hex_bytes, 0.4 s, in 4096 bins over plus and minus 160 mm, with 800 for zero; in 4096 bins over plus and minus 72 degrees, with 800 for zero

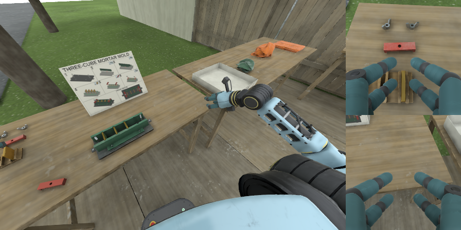R 195 386 446, -37 64 67, 87 0 49, 30, tips 19 -23 131, 19 23 132, -19 23 131, -19 -23 131. L -780 461 235, -44 72 54, 78 0 63, 18, tips 19 18 131, 19 -17 131, -19 -17 131, -19 17 131. Base. Camera 563, 0 75 67, 100 0 0

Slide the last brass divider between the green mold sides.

800800800800800800BB78008008008008008008008008008008008007CB81283F800800800D63800800800800800800800800800800800800800800800
